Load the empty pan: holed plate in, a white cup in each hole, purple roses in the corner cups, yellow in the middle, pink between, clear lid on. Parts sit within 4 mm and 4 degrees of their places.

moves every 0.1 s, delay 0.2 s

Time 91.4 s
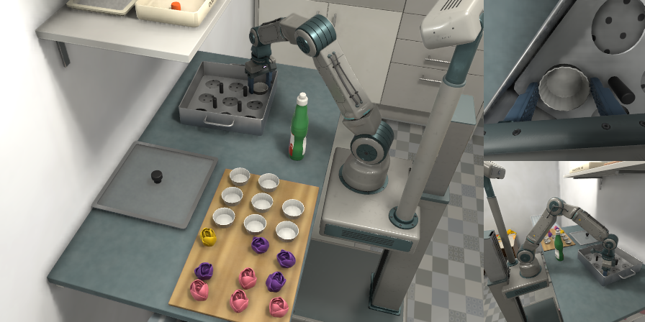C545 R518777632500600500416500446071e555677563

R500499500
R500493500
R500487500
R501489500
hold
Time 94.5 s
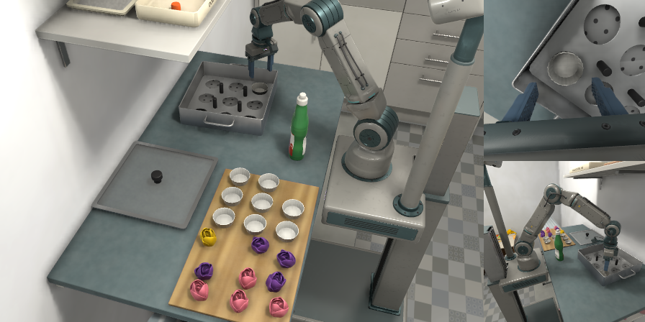C545 R519758632500600500416500446071e558660563

R493499453500486500500
R492499449500484500500
R492500447499483500500
R492500446499482500500
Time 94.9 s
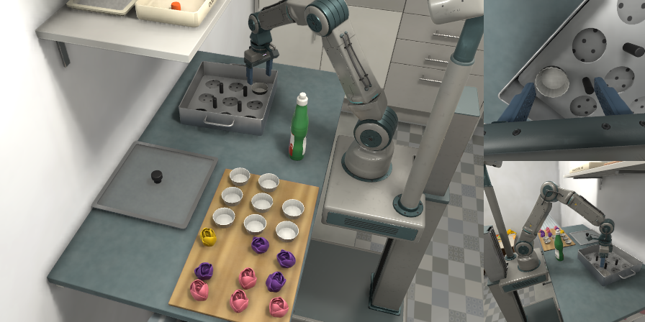C545 R517758620500600500423500436078e561656557

R492500446500482500500
R492501446500483500500
R492501446500483500500
R491501447500483500500
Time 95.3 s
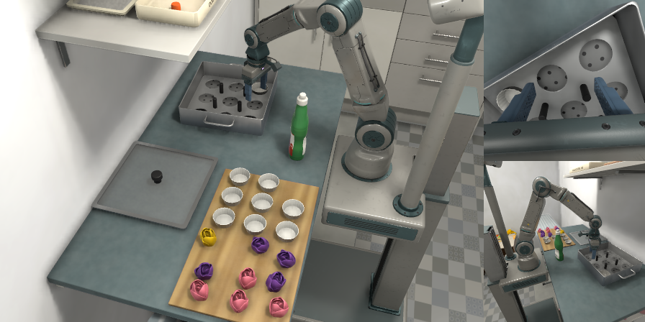C545 R513758597500600500442500418078e568650547

R491502447500483499500
R492503446499483499500
R492505446499482500500
R492505447500482500500
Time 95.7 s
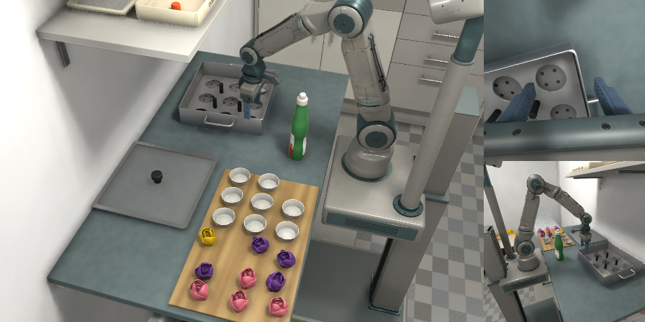C545 R510759574500600501465501406078e573648540

R491505447500483500500
R491505447499483500500
R492505447499483500500
R492505447500483500500
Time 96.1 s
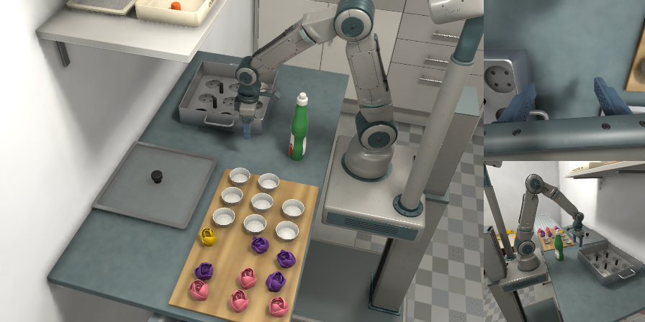C545 R507761551500600500490500400078e574647535

R491506446500483500500
R491505447499483500500
R493504453499487500500
R494504462500492500500
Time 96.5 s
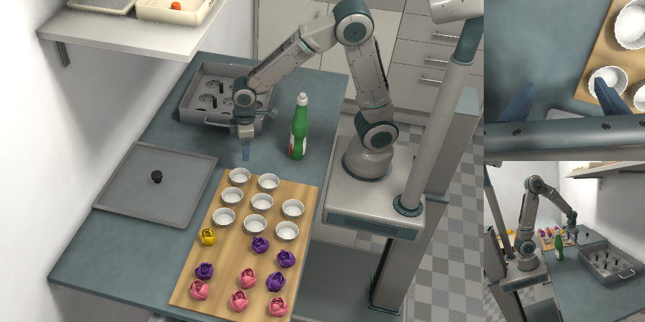C545 R503763528500600500516500401078e571648529

R497502478500496500500
R499501492
hold
hold
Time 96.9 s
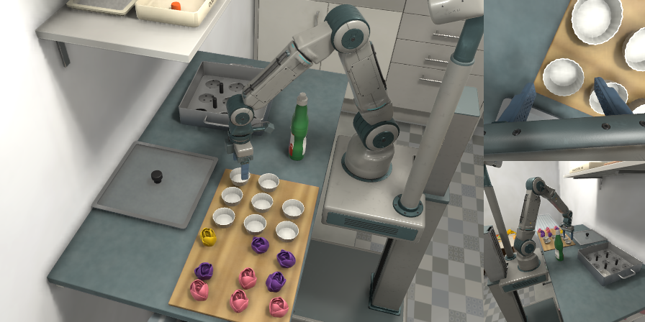C545 R501765512501600500529500404078e568650525

hold
hold
R499510502
R498520502
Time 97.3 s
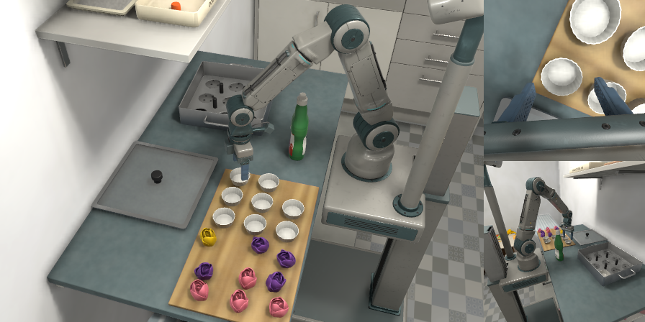C545 R501765512501600500529500404078e568650525

R497523501
R498519501
R500512501500500501500
R500507500
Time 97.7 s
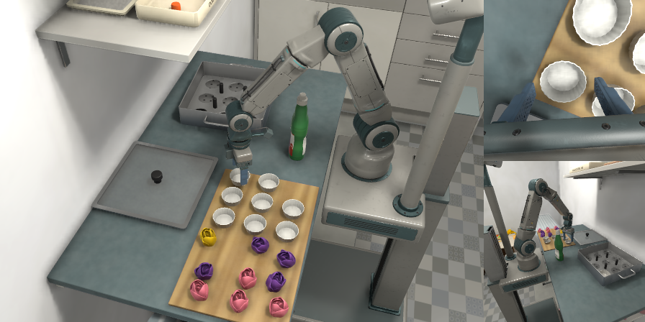C545 R500771512501600500529500404078e563652524

hold
hold
R500500501500500500496
hold
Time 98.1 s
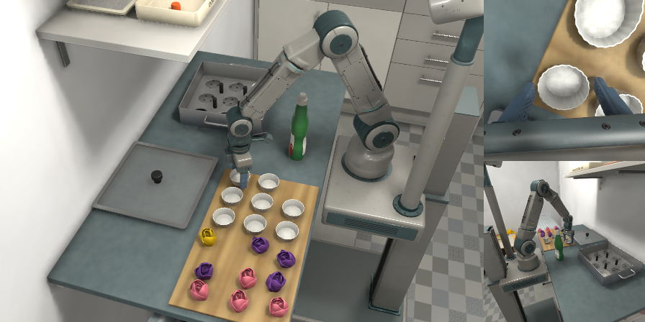C545 R500775512500600500529500404078e561653524

R501500500500500500496
R501499500500500500496
R500499500500500500496
R499500500500500500496
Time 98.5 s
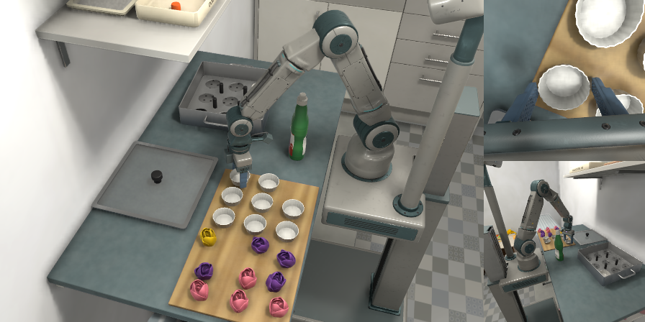C545 R500775513500600500529500404072e561653524

R500500500500500500496
R500500500500500500496
R500500500500500500496
R500500500500500500496
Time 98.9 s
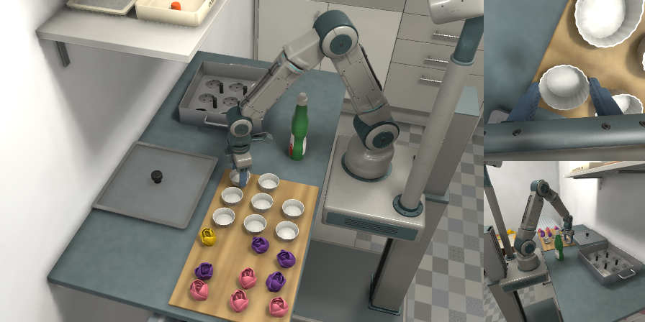C545 R500775513500600500529500404064e561653524

R500500500500500500496
R500500500500500500496
R500500500500500500497
hold
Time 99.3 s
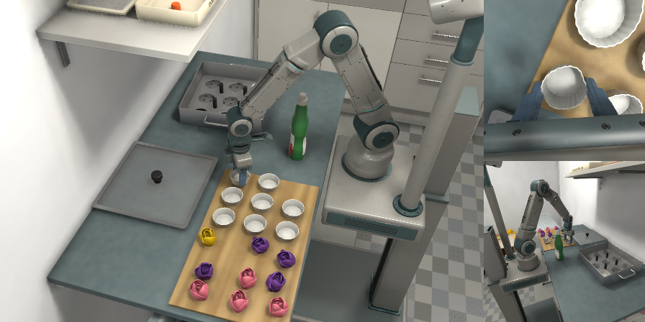C545 R500775513500600500529500404056e561653524

R500497501
R500486501
R500472504
R498463514
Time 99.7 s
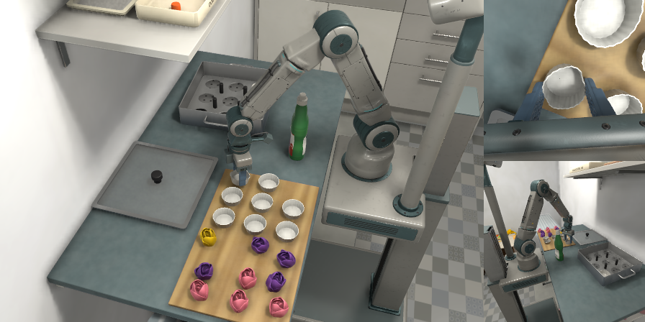C545 R500775513500600500529500404053e561653524

R495462527
R491471540
R490483548
R490493552
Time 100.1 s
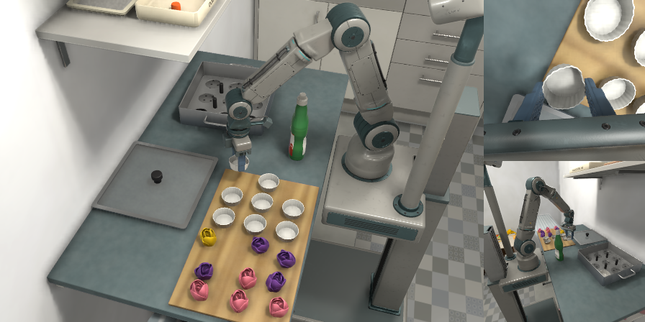C545 R499761518500600500529500404053e569649527

R489498553
R489499554
R488499554
R489500553
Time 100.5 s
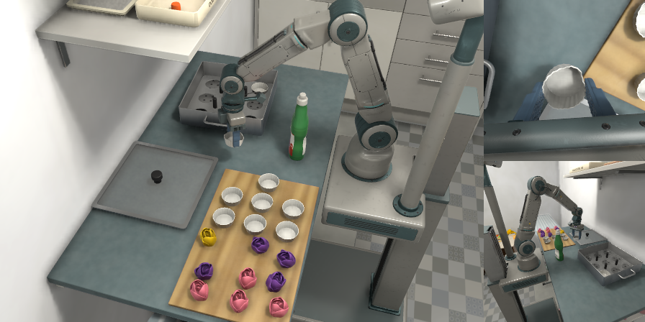C545 R494756540500600500530500404053e568649534

R489500553
R489500553
R489500554
R489500553e481513518
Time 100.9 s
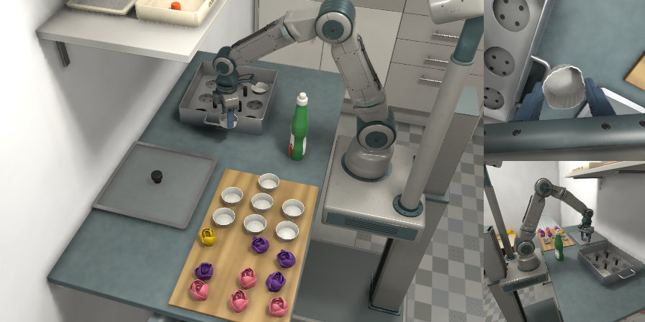C545 R489756562500600499529499404053e562652541

R489500553
R488500553501500500500
R489500554
R489500553
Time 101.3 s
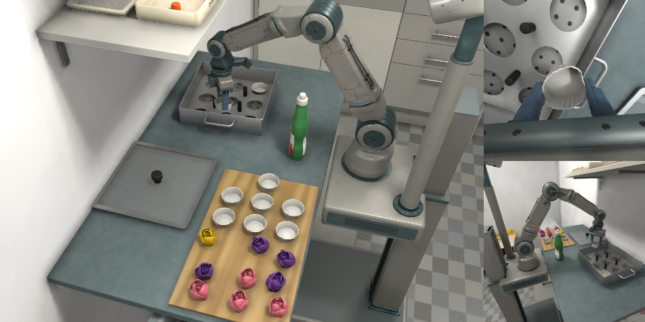C545 R484756585500600499530499404053e555658549

R489500552
R489500553
R489500554
R489500553
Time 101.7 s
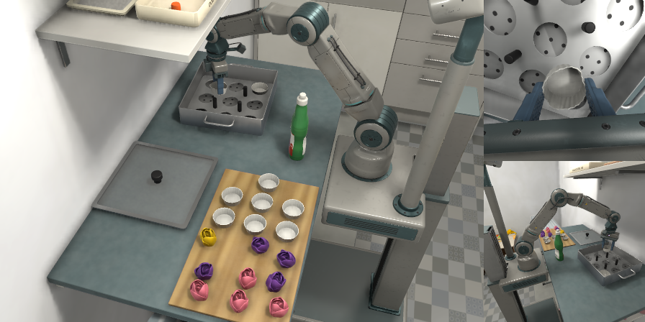C545 R479756608500600499529499404053e548666561

R489500551
R489500546
R491500539
R495499523
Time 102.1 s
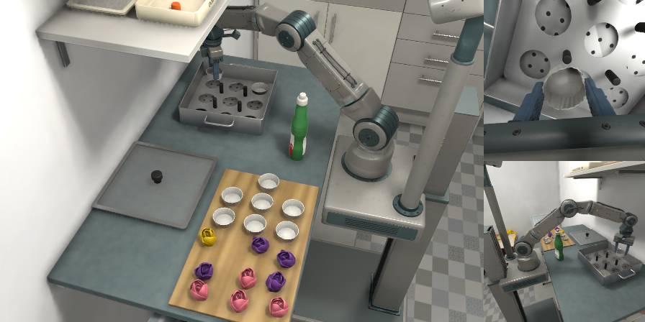C545 R474756630500600499529499404053e541681575

R498499507
hold
hold
hold
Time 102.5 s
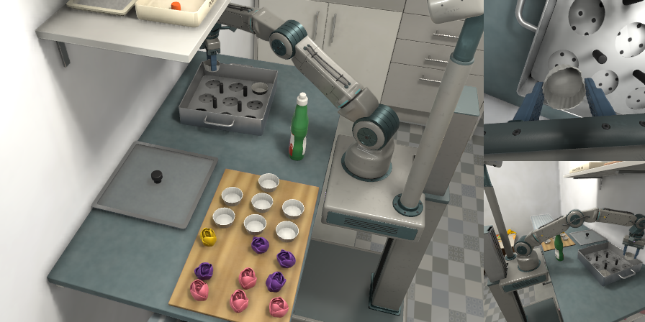C545 R472756641500600499529499404053e538692583

hold
hold
R500513501
R500528502
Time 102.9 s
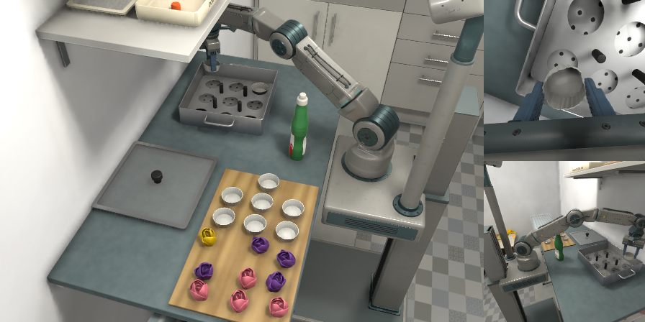C545 R472756641500600500529500404053e538691583

R500537503
R500536502
R500531501
R500523500
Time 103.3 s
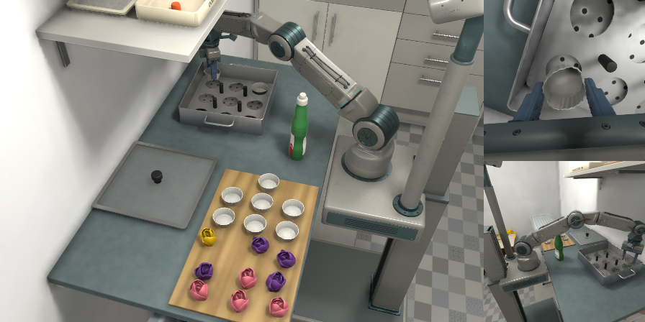C545 R472768642500600500529500404053e537694584

R500514500
R500506500500500500518
hold
hold
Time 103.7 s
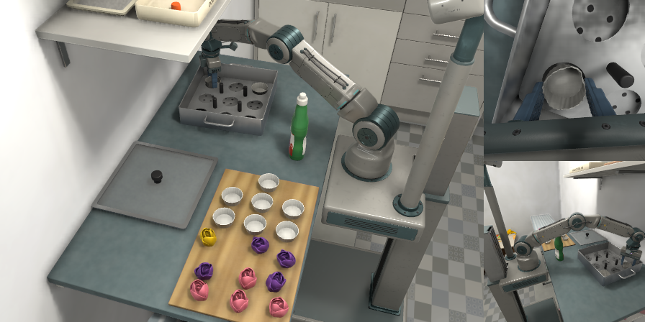C545 R472776642500600500529500404056e536697585

hold
R500497500
R500483499
R501468497
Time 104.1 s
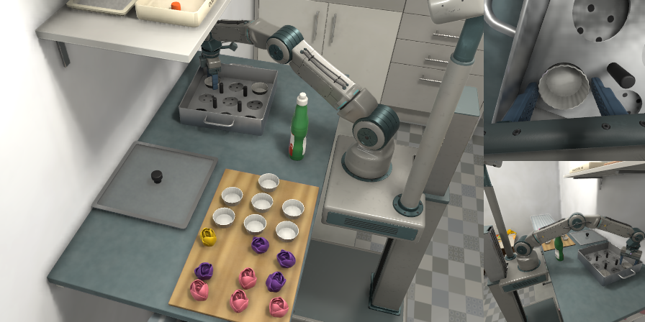C545 R472776642500600500529500404071e536697585

R504460485
R507464471
R509476458
R512490450500500499507
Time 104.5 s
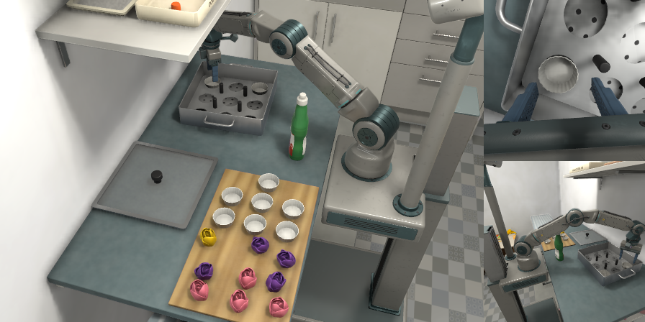C545 R473763638500600500529500404071e538691582

R513498447
R513500446500500500500
R514500446e515471466
R515500447
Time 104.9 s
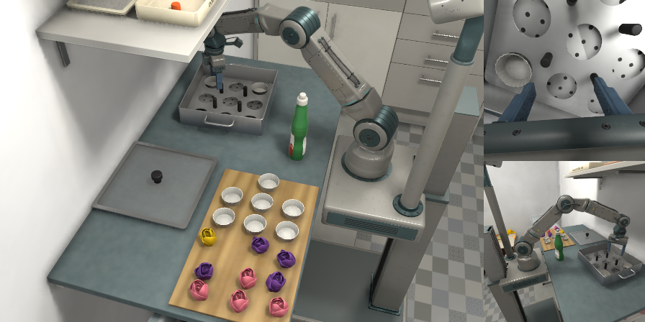C545 R478759617500600500529500404078e544673569

R515500447
R516500448
R517501448
R518501448
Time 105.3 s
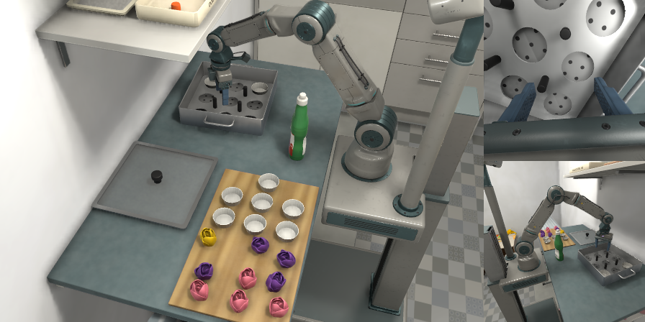C545 R484759594500600500529501404078e552661555

R518502448
R519502448
R520503449
R520504449
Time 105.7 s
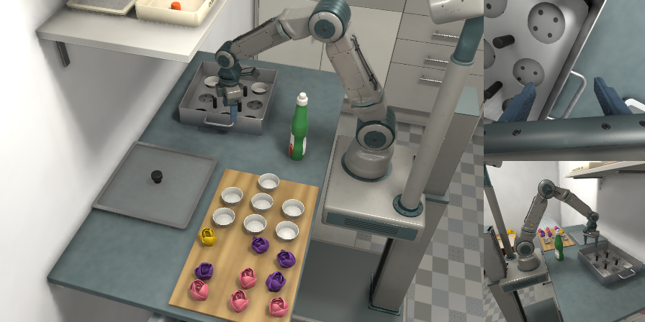C545 R492760572500600501529501404078e560654545

R521504449499500500500
R522504449
R523503450
R523504450
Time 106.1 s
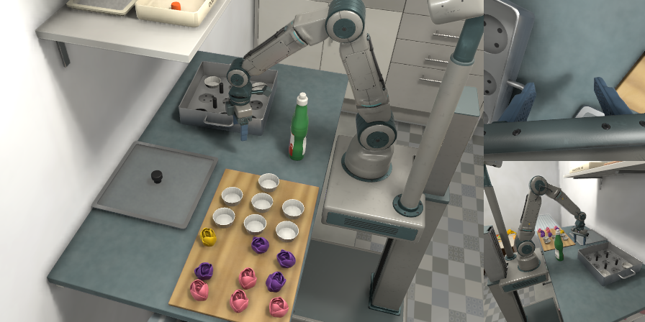C545 R501761550500600500529500404078e569649537

R523504451
R524504451
R525503451
R525503452
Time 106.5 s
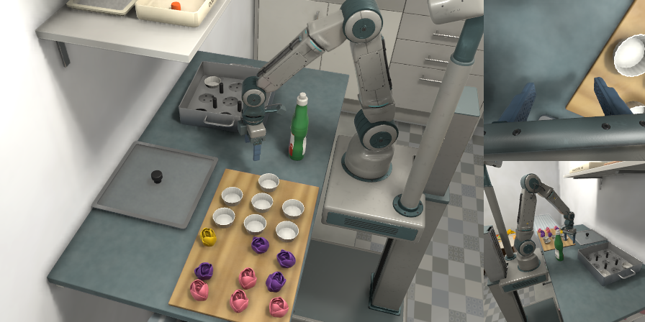C545 R512763529500600500529500404078e577646531

R523503457
R519503465
R511502480
hold
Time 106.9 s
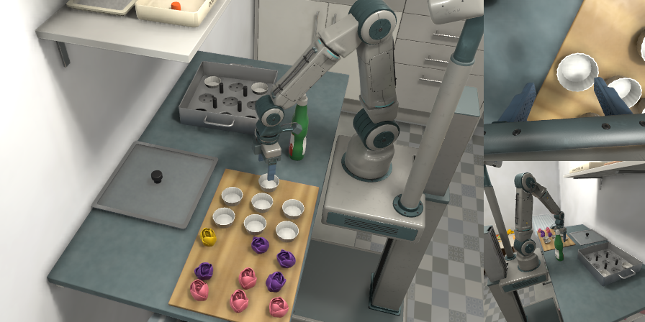C545 R522764510500600501529501404078e583644527

R500500500
hold
R500501500
R498510501
R497520502
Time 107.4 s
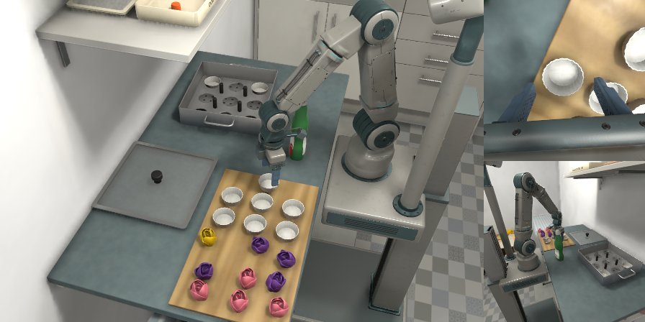C545 R524765506500600500529500404078e584644526

R498522501
R499518500
R500512500
R500507501
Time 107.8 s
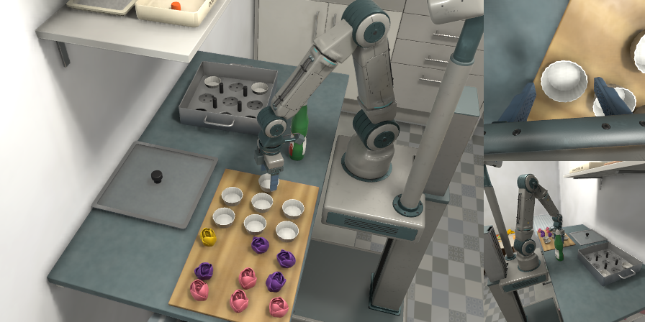C545 R523771507500600500529500404078e578646525

hold
hold
R500500500500500500496
hold
